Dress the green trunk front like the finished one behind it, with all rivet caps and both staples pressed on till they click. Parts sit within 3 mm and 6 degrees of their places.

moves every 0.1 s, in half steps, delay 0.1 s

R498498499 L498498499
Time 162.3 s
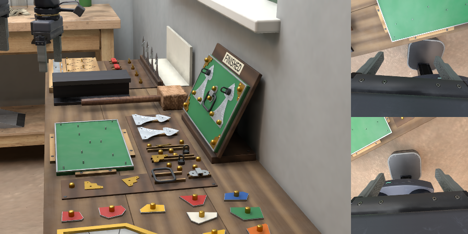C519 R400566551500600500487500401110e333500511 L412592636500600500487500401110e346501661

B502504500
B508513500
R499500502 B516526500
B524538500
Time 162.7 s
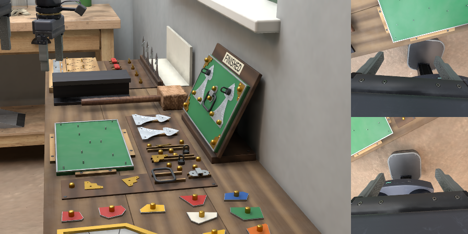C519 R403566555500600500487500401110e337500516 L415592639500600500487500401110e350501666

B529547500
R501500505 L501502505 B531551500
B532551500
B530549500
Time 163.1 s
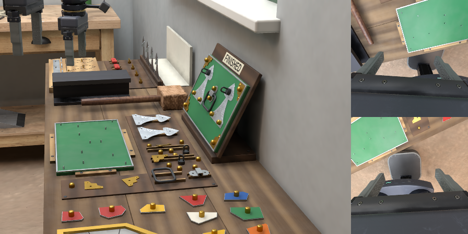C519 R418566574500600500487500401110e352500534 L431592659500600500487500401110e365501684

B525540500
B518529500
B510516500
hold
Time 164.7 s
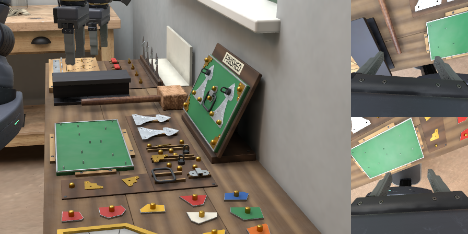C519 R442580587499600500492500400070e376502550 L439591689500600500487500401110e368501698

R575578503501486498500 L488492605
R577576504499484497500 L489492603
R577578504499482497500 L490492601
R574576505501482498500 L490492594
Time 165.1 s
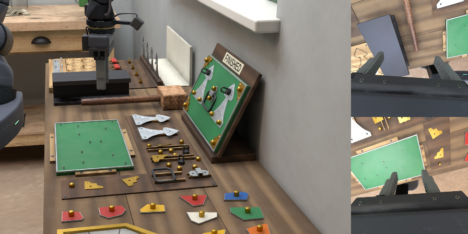C519 R458596588500600500503500400051e393509554 L438590710500600499487499401110e367501698

R574576505501482498500 L491494576
R574576505501482498500 L493496554
R573578502501486498500 L497496528
R572580501500488500500
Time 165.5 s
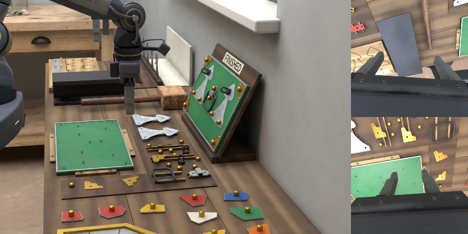C519 R473613588499600500515500401051e409521558 L437589723500600500487500401110e368501698

R563580503499492497500
R552582503499494497500
R532570501
R514554499501498498500
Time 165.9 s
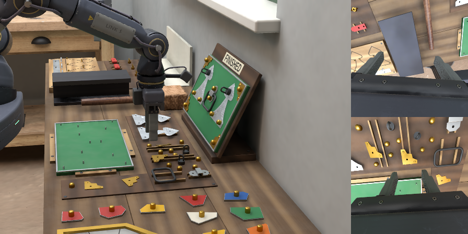C519 R484629589500600500520500402051e420535562 L437589723500600500487500401110e368501698

R505528499 L497498498
R498508499
hold
hold
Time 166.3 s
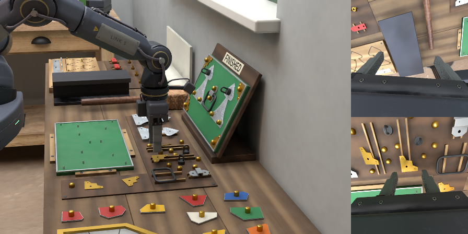C519 R485633589500600500520500402051e421537562 L437589723500600500487500401110e368501698

R498498499
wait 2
R497496498 L498498496
hold
L497496498
hold
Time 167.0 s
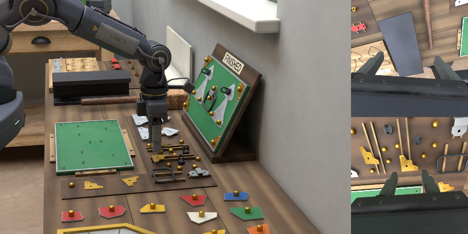C519 R485633589500600500520500402051e421536562 L437589722500600500487500401110e368501698

hold
R499510497
R501522498
R499532497499498502500
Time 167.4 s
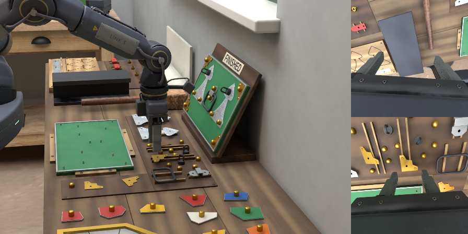C519 R485634589500600500520500402051e422538562 L437589723500600500487500401110e368501698

R498532499
R498528499
R498520499
R498510499
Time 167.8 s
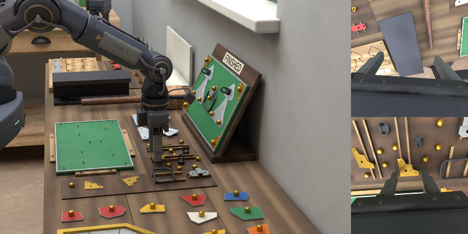C519 R485640589499600500521500402051e424541563 L437589722500600500487500401110e368501698

hold
hold
R498498499500500500485
hold
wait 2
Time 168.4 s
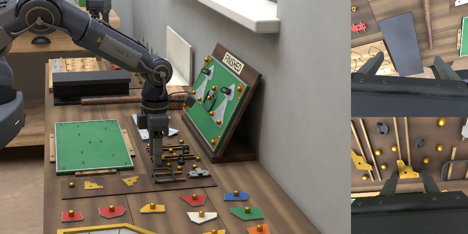C519 R485641589499600500521500402046e424541563 L437589722500600500487500401110e368501698

hold
hold
R498496499500500500492
R498476499
R492452505
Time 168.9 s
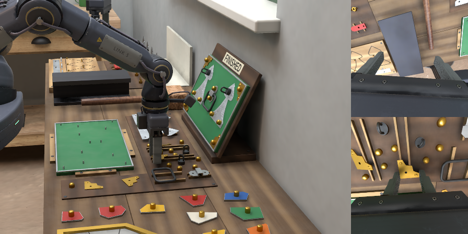C519 R485640589499600499521500402041e424541563 L437589722500600500487500401110e368501698

R466444526
R438454549
R417474564
R408488571e469456521
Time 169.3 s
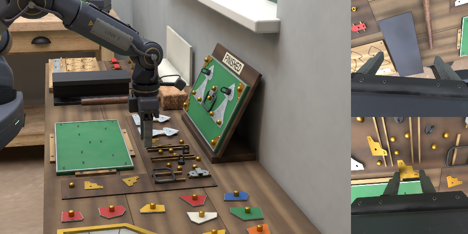C519 R475631598500600499521499402041e417530566 L436589722500600500487500401110e368501698

R408498571
R411498570
R407498572
R406500574
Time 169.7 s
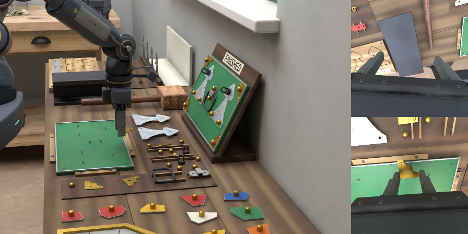C519 R456631613500600499521500402041e411523572 L437589722500600500487500401110e368501698

R409500569
R408498571
R408498571501500498500
R407498572
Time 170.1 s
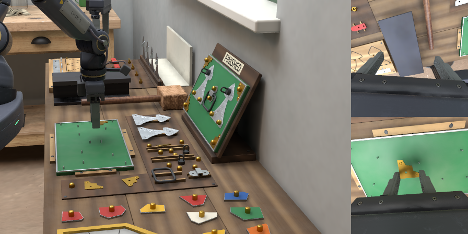C519 R438631628500600499521499402041e405518582 L437589723500600500487500401110e368501698

R408498571
R410500572
R411506570
R416512566
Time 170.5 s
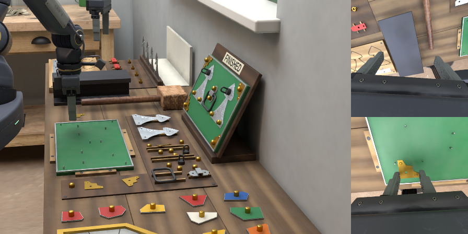C519 R420631643500600499521499402041e398516594 L437589723500600500487500401110e368501698

R439524547
R464534525
R486524508
R495508501
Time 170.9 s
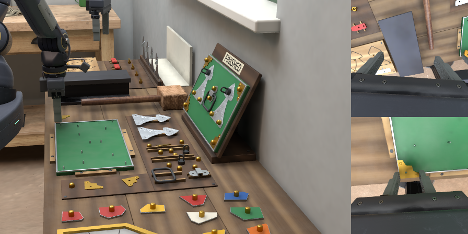C519 R411637650500600499521499402041e396518603 L437589723500600500487500401110e368501698

hold
hold
R501504498
R501508498502502501500
R501512498
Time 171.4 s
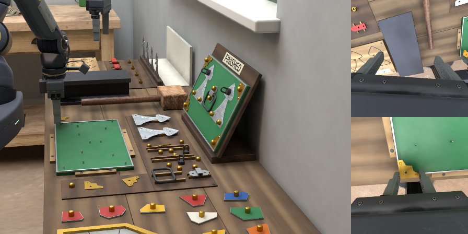C519 R411638651500600500521500402041e396519603 L437589722500600500487500401110e368501698

R501510498
R501510498
R498506499
R498506499
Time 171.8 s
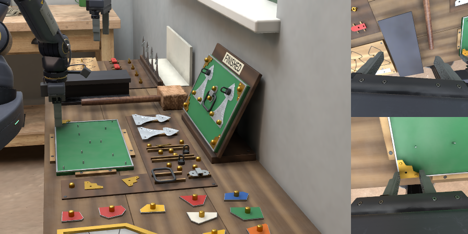C519 R412640651500600500520500402041e397520604 L437589723500600500487500401110e368501698

R498504499
hold
hold
R498498499500500500511
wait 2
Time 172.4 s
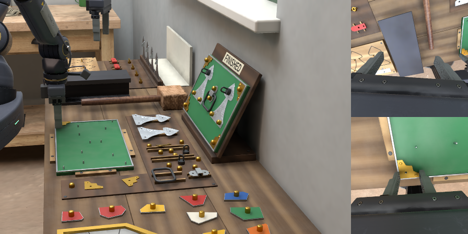C519 R412641651499600500520500402041e397520604 L437589723500600500487500401110e368501698

hold
hold
hold
R499496497
R499476497500502500500
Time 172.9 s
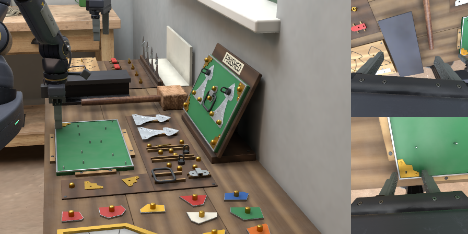C519 R412640651499600500520500402052e397520604 L437589723500600500487500401110e368501698

R502454492
R520446467500508500500e496472449
R540454438500514500500e505474433
R556470415500520500500e511480427
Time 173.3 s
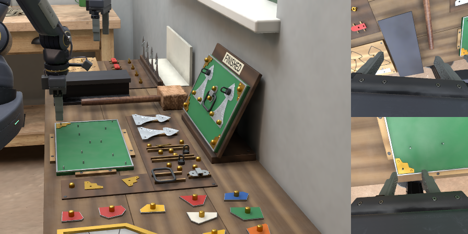C519 R416631644499600500514500401052e396515595 L437589723500600500487500401110e368501698

R559488410500524500500
R562498405498532499500
R563500403498540499500
R563500403500546500500
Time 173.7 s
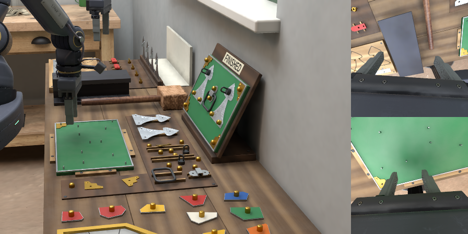C519 R429630626500600500493500400052e399513583 L437589722500600500487500401110e368501698

R563498403500552500500
R563498403498558499500
R563498407498560499500
R564500406498560499500
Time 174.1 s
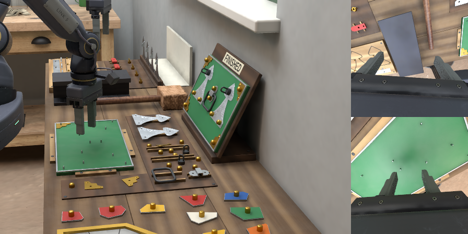C519 R444630603499600500450500414052e400513574 L437589723500600500487500401110e368501698

R562500405500556500500
R561498406501550498500
R561498406499546497500
R561498406498538499500
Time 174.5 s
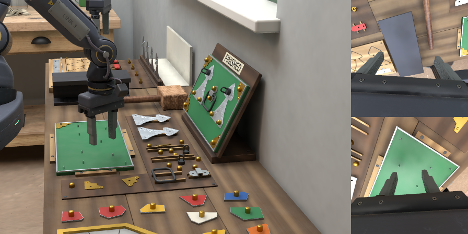C519 R455630586500600500425500434052e403515567 L437589722500600500487500401110e368501698

R561500406500532500500
R560504408500524500500
R558508411500520500500
R541518436498512499500
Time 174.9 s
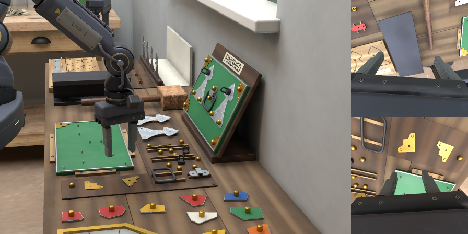C519 R468631567499600500414499450052e409521560 L437589722500600500487500401110e368501698

R524526461499506497500
R510518483
R503506495
R499498502500500500500
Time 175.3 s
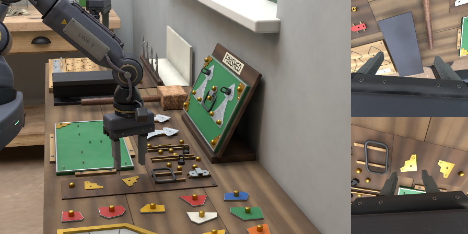C519 R471634562500600500412500452052e412524558 L437589722500600500487500401110e368501698

hold
hold
R498510499
R500522500
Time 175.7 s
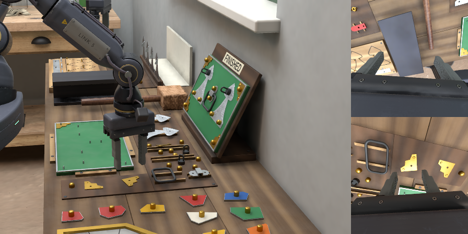C519 R471635562500600500412500452052e412525558 L437589722500600500487500401110e368501698

R500532500
R500534500
R499530497
R499522497
